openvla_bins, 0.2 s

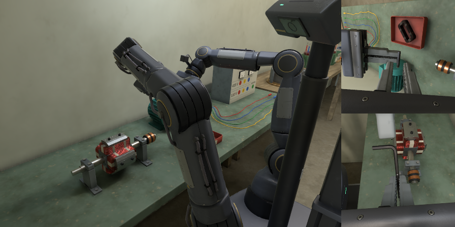R 12 -50 959, -57 81 -15, -70 -38 61, 4. L -24 -78 889, 45 45 77, -57 81 -14, 16. Base. Camera 599, 1 -91 -41

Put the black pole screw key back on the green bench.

138 119 133 128 132 126 1 122 123 118 128 128 128 131 128 128 128
